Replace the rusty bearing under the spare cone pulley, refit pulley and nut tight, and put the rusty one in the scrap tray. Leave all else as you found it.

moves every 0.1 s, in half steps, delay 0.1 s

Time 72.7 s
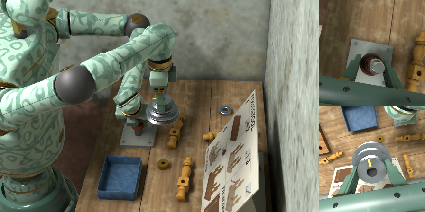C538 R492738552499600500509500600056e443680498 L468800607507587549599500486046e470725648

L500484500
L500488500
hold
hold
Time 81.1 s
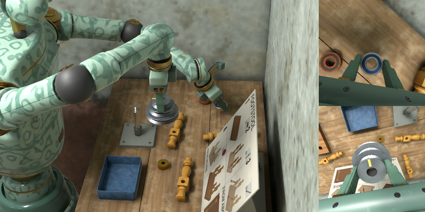C538 R491738552499600501509500600056e443680498 L542803634545587521543500410046e464743668

L404440469502462500500
L401446466502460500500
L399448464502460500500
L397450463502462502500
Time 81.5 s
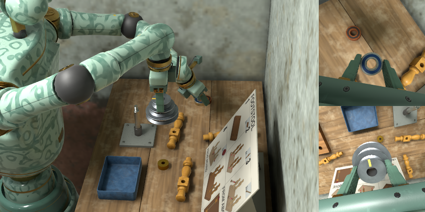C538 R491738552499600501509500600056e443680498 L523791627538587532565499424046e464738672

L395450463500462502500
L396450461500460502500
L396450461502460502500
L395452463502460502500
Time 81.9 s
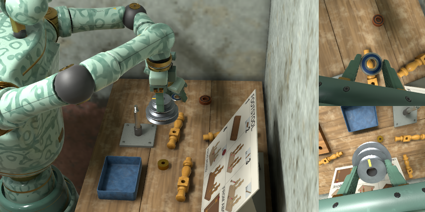C538 R491738552499600500509500600056e443680498 L502782619528587541583499445046e467727668

L393454462502460502500
L391458464502458502500
L395468465502460500500
L405482467502464500500
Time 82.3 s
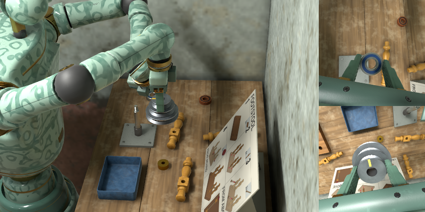C538 R491738552499600500509500600056e443680498 L480773612515587548596500470046e469708657

L431502476500474502500
L460518486500486502500
L483518495500494502500
hold
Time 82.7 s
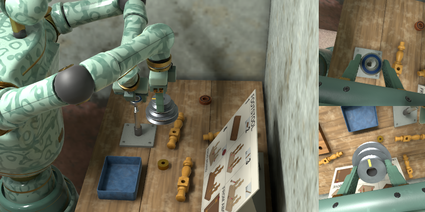C538 R491738552499600500509500600056e443680498 L468774608507586550599500485046e468702649

hold
hold
L496512499
L495524497e505524495
L496530497e506532499
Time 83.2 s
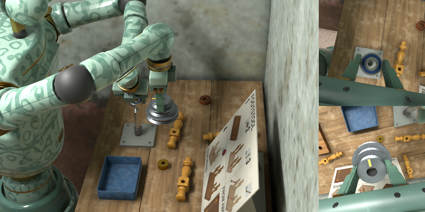C538 R491738552499600500509500600056e443680498 L468776608507587550599500486046e469703648

L498528500
L498526500
L498524500
L498514500
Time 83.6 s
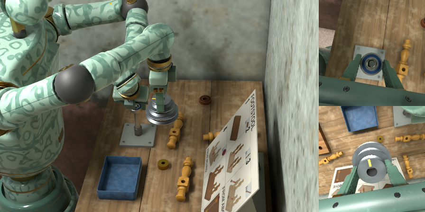C538 R491738552499600500509500600056e443680498 L468782607507586550599501486046e470709647

hold
hold
L498498500
L498502500
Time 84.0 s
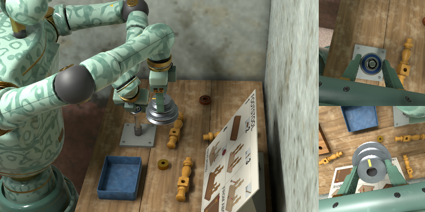C538 R491738552499600500509500600056e443680498 L468784607507586550599500486046e470711647

L498514500
L498530500
L498540500
L498546500
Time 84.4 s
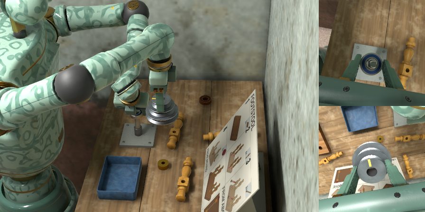C538 R491738552499600500509500600056e443680498 L468789607507586550599500486046e470713647

L498546500
L496544499
L496534499
L496524499e500528502
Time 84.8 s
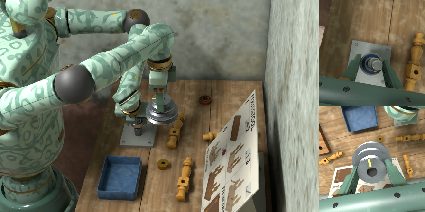C538 R491738552499600500509500600056e443680498 L468799607507586550599500486046e470721646

L496520499
L496522499
hold
hold
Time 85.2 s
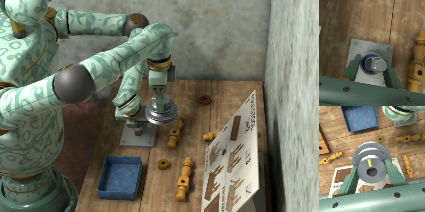C538 R491738552500600500509500600056e443680498 L468801607508586550599500485046e470725646

hold
L498506502
L498502502498498502520
L498500502
L498496500
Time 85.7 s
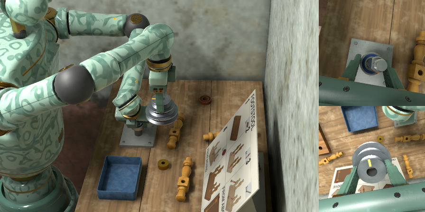C538 R491739552499600500509500600056e443680498 L468801607508586550599500485047e470725645

hold
L498494500
L498484502
L500468502
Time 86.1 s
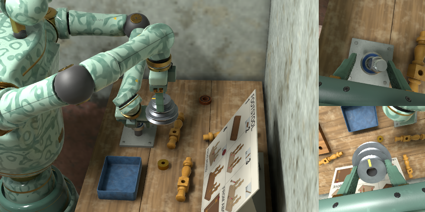C538 R491738552499600501509500600056e443680498 L468801607507586550599500486066e470725646

L502442502
L505422505
L514408511500502498500
L526406522e491434533
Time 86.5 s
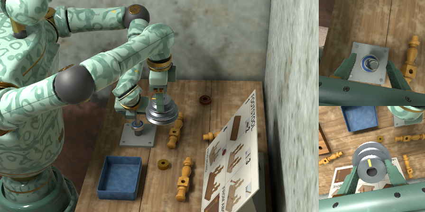C538 R491738552499600501509500600056e443680498 L468790608507587550599500486066e470715647

L547422538500502500500
L565444552500502500500
L578474560502504500500
L581498563502506500500
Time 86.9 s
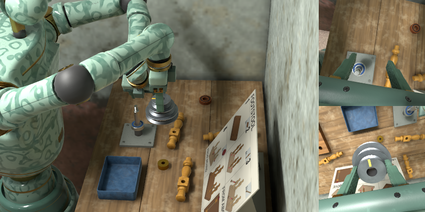C538 R491738552500600501509500600056e443680498 L478774615508587549599500485066e468705657

L581518563
L581528565500504498500
L579534563500504498500
L579536563500506498500
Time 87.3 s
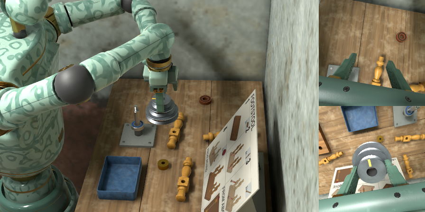C538 R491738552499600501509500600056e443680498 L495776628509587549598500481066e467711667

L579538563e493564527
L579540563500504498500
L578542560500504498500
L576544558500506498500
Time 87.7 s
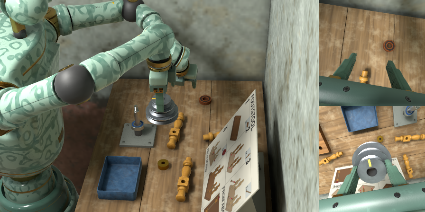C538 R491738552499600501509500600056e443680498 L510783639510587549598500479066e466723673

L573552555
L565558552500504498500
L544556535500504498500
L523548519
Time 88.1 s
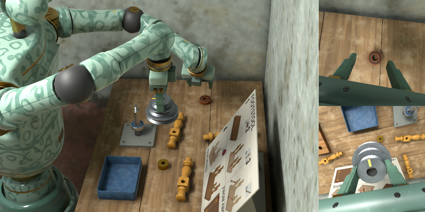C538 R491738552499600500509500600056e443680498 L527794652511587548597501476066e465733671

L507528504
L502512500
hold
hold
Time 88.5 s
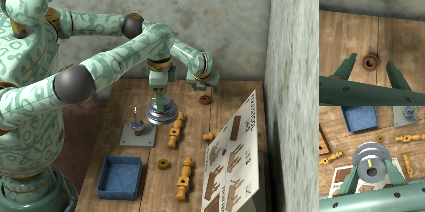C538 R491738552499600500509500600056e443680498 L530801655512587548597500475066e465737669

R487502522 L498498500
R477512544
R468520569 L498498500
R464522580
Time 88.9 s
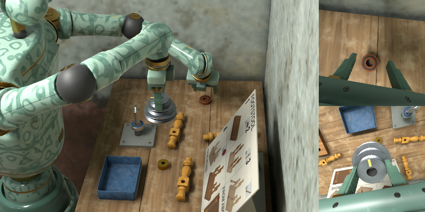C538 R489740556500600500509500600056e444680500 L530801655513587549597500475066e465737669

R458526586e518502553
R458526586500500498500
R458526586
R458528586500500500500
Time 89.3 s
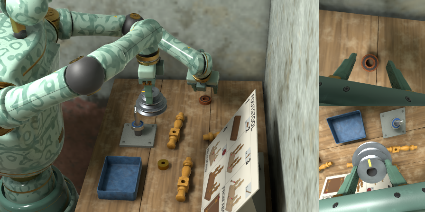C538 R482746574500600500509500600056e449681510 L530801655513587548597500475066e465737669

R459530584
R461534582
R462538580
R464546577
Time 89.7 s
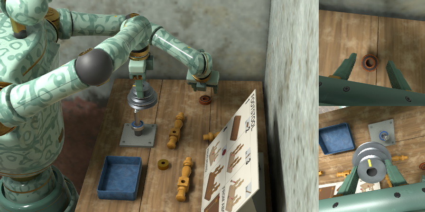C538 R474754591500600500509500600056e452685524 L530801655513587548597500475066e465737669

R471552562
R479556543
R488546520
R495534507
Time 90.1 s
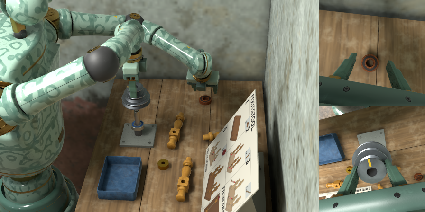C538 R469763604500600500509500600056e455691536 L530801655513587548597500475066e465737669

R498528500
R498528500
R500524500
R500522500
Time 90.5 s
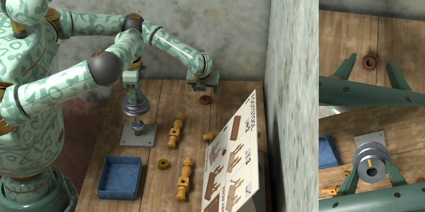C538 R468773605500600500509500600056e456696538 L530801655513587548597500475066e465737669

R498512498
hold
hold
hold
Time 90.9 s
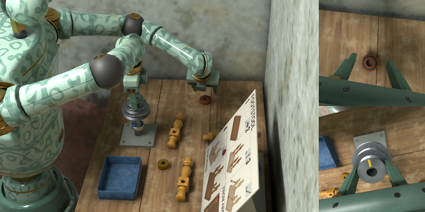C538 R468776605500600500509500600056e457698538 L530801655513587548597500475066e465737669

R500514500
R500536500
R500550502
R500548500
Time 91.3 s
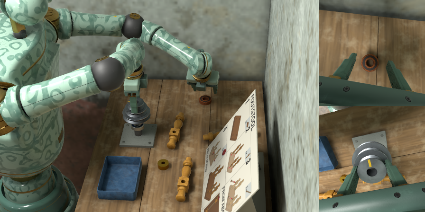C538 R468782605500600500509500600056e457700538 L530801655513587548597500475066e465737669

R500536502
R500522502
R500508502
R500500500
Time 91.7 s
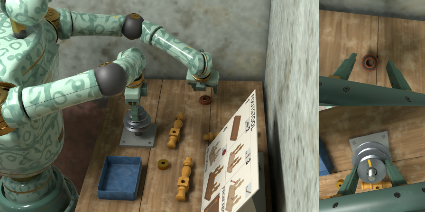C538 R468789605500600500509500600056e458706540 L530801654513587548597500475066e465737669

hold
hold
R500502500500500500514
R500500500
R500498500
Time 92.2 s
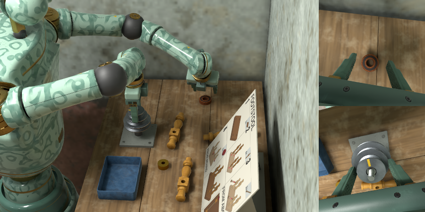C538 R468789605500600500509500600070e458706540 L530801655513587548597500475066e465737669

R500492500
R498474500
R498456498500500500486
R502440492
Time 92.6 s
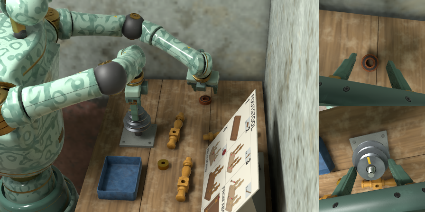C538 R468786605500600500509500600070e458704540 L530801655513587548597500475066e465737669

R508434481
R520448459
R533472437
R542502423
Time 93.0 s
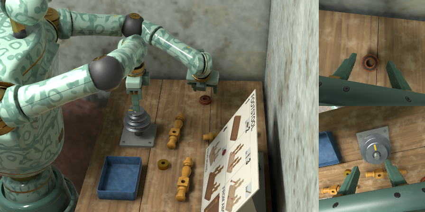C538 R471775599501600500509500600056e457697534 L530801655513587548597500475066e465737669

R545526415
R545542415
R543548419
R542556425
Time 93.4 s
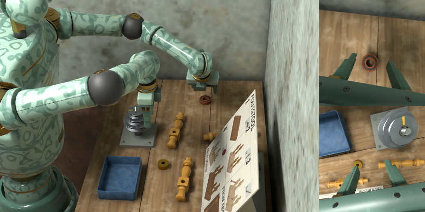C538 R481780582500600500509500600056e457699520 L530801655513587548597500475066e465737669

R539564428
R533574439
R525580454
R516572473500500498500
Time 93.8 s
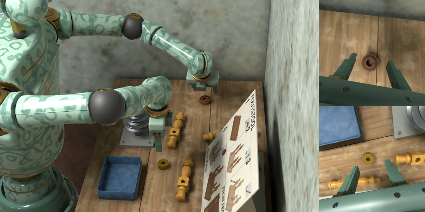C538 R487793569500600500509500600056e458707511 L530801655513587548597500475066e465737669

R506554489
R501528496
hold
hold
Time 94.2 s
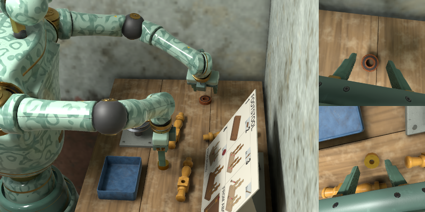C538 R490805565500600500509500600056e459714510 L530801655513587548597500475066e465737669

R498498502
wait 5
R498518502500504500500
R498536502500508502500
R498542500
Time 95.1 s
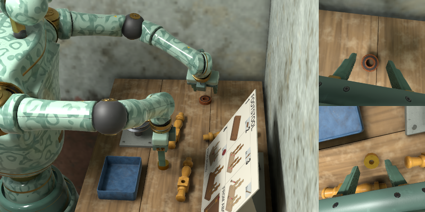C538 R489806566500600500510500600056e459715511 L530801655513587548597500475066e465737669

R500536500
R500522500
hold
hold
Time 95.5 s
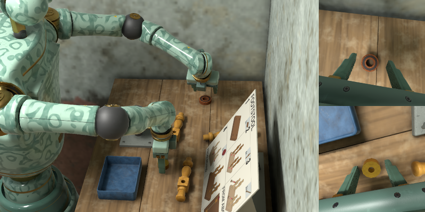C538 R489813566499600500512500599056e459720512 L530801655513587548597500475066e465737669

R498498500500500498468
hold
hold
hold
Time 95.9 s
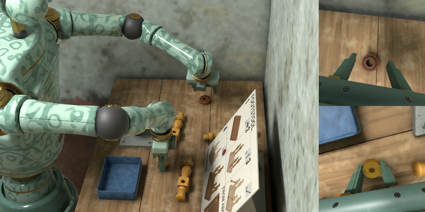C538 R489814566500600500512500599036e459720512 L530801655513587548597500475066e465737669

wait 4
R500500500
hold
hold
R500490500
R500476500
R497448505502498500500
R489424512500496502500
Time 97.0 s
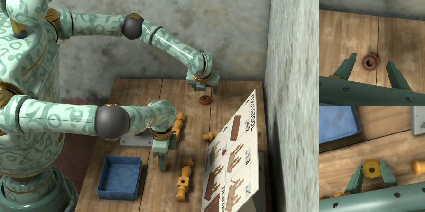C538 R490812566500600500512500599036e459719512 L530801655513587548597500475066e465737669

R482412527500488500500
R475412544500482500500
R468418557500476500500
R462426566500474502500
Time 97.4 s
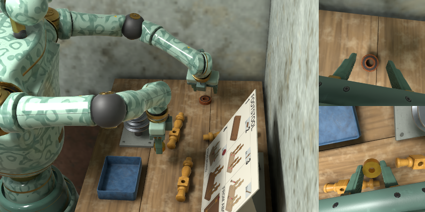C538 R487795571500600501505499600036e458708512 L530801655513587549597500475066e465737669

R459434573500470502500
R456440577500468500500
R453446580500468500500
R453454580500468500500
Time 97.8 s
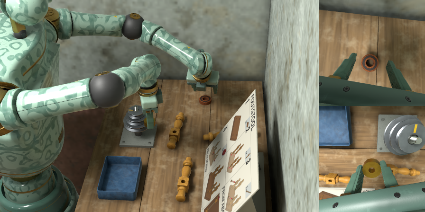C538 R479781586500600500483500599036e458700522 L530801655513587549597500475066e465737669

R456466577500468500500
R462482568500472500500
R475504546502482500500
R487520524502490500500
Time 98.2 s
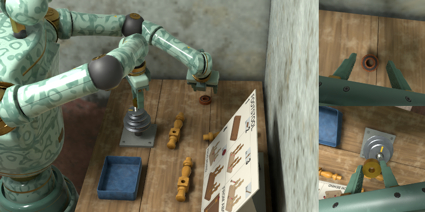C538 R470774602500600500462500592036e456696535 L530801655513587548597500475066e465737669

R495518507
hold
hold
hold
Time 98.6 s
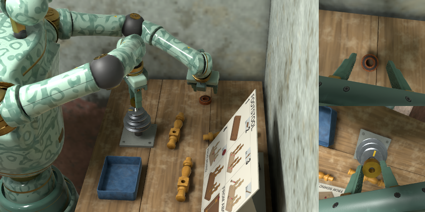C538 R468777605499600500458499591036e457698538 L530801655513587548597500475066e465737669

R498506500
R496512499
R496516499500500498500
R496518499
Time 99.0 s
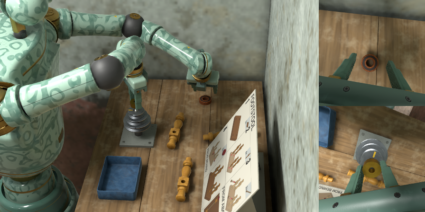C538 R468779605500600500458499591036e457699538 L530801655513587548597500475066e465737669

R498518500
R500516500
hold
R498504500
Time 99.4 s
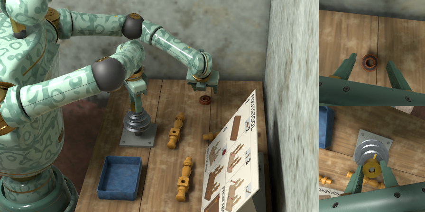C538 R468782605500600500458500591036e457701539 L530801655513587548597500475066e465737669

hold
hold
R498504500500544500500
R498504500500590502500
R498504500500610502500
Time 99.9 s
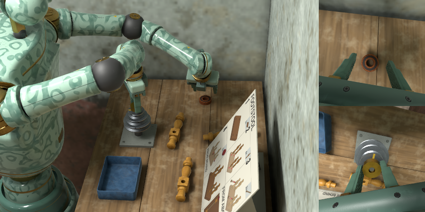C538 R468782605500600500477500597036e457701538 L530801655513587548597500475066e465737669

R498504500500612502500
R498504500500612502500
R498504500500614502500
R498504500502614502500
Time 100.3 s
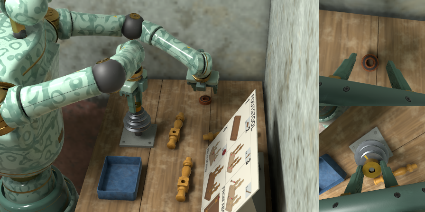C538 R468782605501600500545500589036e458702538 L530801655513587548597500475066e465737669

R498504500502612502500
R498504500502612502500
R498504500500614502500
R500504500502614502500
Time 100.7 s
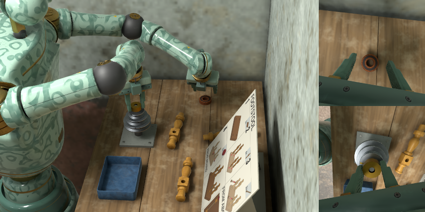C538 R468782605501600500598499520036e458703538 L530801655513587548597500475066e465737669

R500504500502612502500
R500504500500612502500
R500504500500614502500
R500504500502614502500
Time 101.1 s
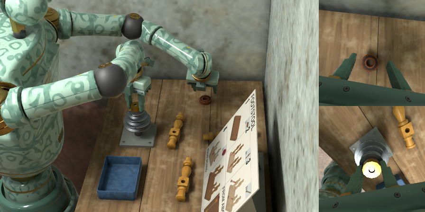C538 R468782605501600500582499443036e458705537 L530801655513587548597500475066e465737669

R500504500502612502500
R500504500502612502500
R500504500502614502500
R500504500502614502500
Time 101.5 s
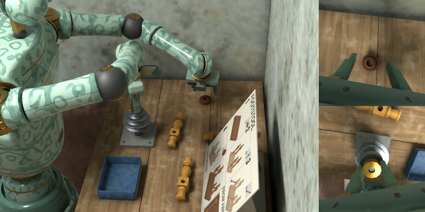C538 R468782605501600500516500401036e459707537 L530801655513587548597500475066e465737669

R500504500502612500500
R500504500502612500500
R500504500502614500500
R500502500502614500500
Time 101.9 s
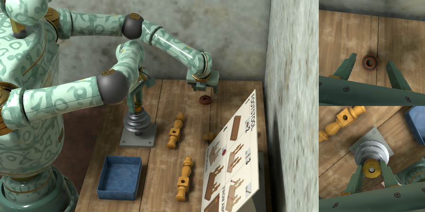C538 R468782605500600499440500420036e459710536 L530801655513587548597500475066e465737669

R500502500502612500500
R500502500502612500500
R500502500502606500500
R500502500502570500500
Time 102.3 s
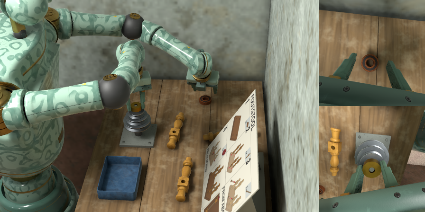C538 R468782605500600499401500488036e460713535 L530801655513587548597500475066e465737669

hold
hold
hold
R500498500500500500500
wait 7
R498502500502490500511
